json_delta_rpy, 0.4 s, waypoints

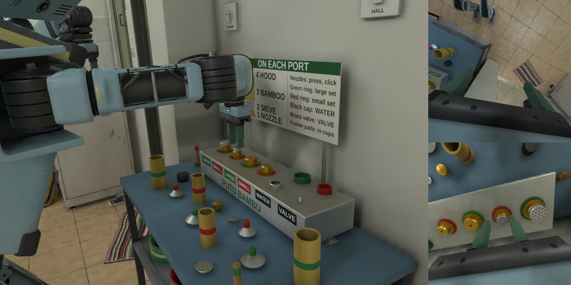R 616 -166 138, 0 0 -100, 24 97 0, 41. L 363 300 346, 0 1 -100, 0 100 1, 110. Base. Camera -90 -898 463, 61 73 -30, 75 -66 -7

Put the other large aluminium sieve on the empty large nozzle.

{"right": {"position": {"x": -83.7, "y": -61.3, "z": 18.7}, "rotation": {"roll": -0.1, "pitch": -0.2, "yaw": 0.0}, "grip": 0.48}, "left": {"position": {"x": -0.2, "y": -0.3, "z": -0.1}}, "base": {"forward": -0.1, "left": -0.1, "turn_left": 0.0}}
